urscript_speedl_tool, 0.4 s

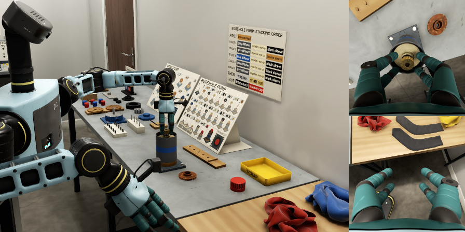R -24 467 725, 62 77 18, 27 0 -96, 56, tips 19 -36 131, 19 36 131, -19 36 131, -19 -36 131. L -32 546 1539, 0 100 0, 8 0 -100, 35, tips 19 26 131, 19 -25 131, -19 -25 131, -19 25 131. Base. Camera 708, 0 30 95, 100 0 0

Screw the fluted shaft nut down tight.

speedl(in_tool([0.000, 0.000, 0.000, 0.00, 0.00, 0.00]), a=5) # right
rq_move(125) # right
set_thumb([0.000, 0.000, 0.000]) # right
set_index([0.000, 0.000, 0.000]) # right
set_middle([0.000, 0.000, 0.000]) # right
set_ring([0.000, 0.000, 0.000]) # right
speedl(in_tool([0.000, 0.000, 0.000, 0.00, 0.00, -2.00]), a=5) # left
rq_move(176) # left
set_thumb([0.000, 0.000, 0.000]) # left
set_index([0.000, 0.000, 0.000]) # left
set_middle([0.000, 0.000, 0.000]) # left
set_ring([0.000, 0.000, 0.000]) # left
set_base([0.000, 0.000, 0.000])
